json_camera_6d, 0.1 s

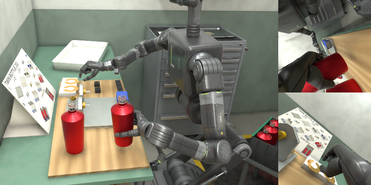R -313 -84 1554, -70 69 21, -69 -56 -46, 7, tips 15 31 124, 15 62 125, 6 44 74, -10 40 66, -21 39 60. L -67 139 1102, -90 13 41, -33 42 -85, 69, tips 20 -3 125, 20 -88 125, 3 -86 125, -13 -86 122, -28 -100 104. Base. Camera 762, 5 -89 -46
{"right": {"position": [-0.313, -0.084, 1.554], "rotation": [0.201, 0.464, -0.863, -0.688, -0.561, -0.462], "gripper": 0.007, "thumb": [0.015, 0.031, 0.124], "index": [0.015, 0.062, 0.125], "middle": [0.006, 0.044, 0.074], "ring": [-0.010, 0.040, 0.066], "little": [-0.021, 0.039, 0.060]}, "left": {"position": [-0.067, 0.139, 1.102], "rotation": [0.282, 0.896, 0.342, -0.325, 0.424, -0.845], "gripper": 0.069, "thumb": [0.020, -0.003, 0.125], "index": [0.020, -0.088, 0.125], "middle": [0.003, -0.086, 0.125], "ring": [-0.013, -0.086, 0.122], "little": [-0.028, -0.100, 0.104]}, "base": [0.000, 0.000, 0.000]}

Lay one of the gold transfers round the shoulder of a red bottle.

{"right": {"position": [-0.314, -0.059, 1.565], "rotation": [0.149, 0.463, -0.874, -0.620, -0.645, -0.447], "gripper": 0.008, "thumb": [0.015, 0.030, 0.124], "index": [0.015, 0.062, 0.125], "middle": [0.006, 0.043, 0.075], "ring": [-0.010, 0.041, 0.066], "little": [-0.021, 0.039, 0.060]}, "left": {"position": [-0.064, 0.099, 1.081], "rotation": [0.281, 0.896, 0.343, -0.326, 0.426, -0.844], "gripper": 0.054, "thumb": [0.017, -0.059, 0.111], "index": [0.020, -0.056, 0.121], "middle": [0.004, -0.069, 0.122], "ring": [-0.012, -0.078, 0.122], "little": [-0.027, -0.100, 0.104]}, "base": [0.000, 0.000, 0.000]}
